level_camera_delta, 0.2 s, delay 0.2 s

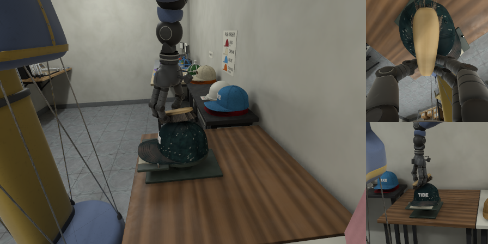R -59 264 637, -8 99 8, -62 2 -78, 31, tips 0 -28 177, 15 25 176, -15 26 177. Base. Camera 469, -1 42 91, 100 3 0

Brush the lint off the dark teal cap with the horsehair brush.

R510494514491534497485t500528490i500477491m500480493 B500500499
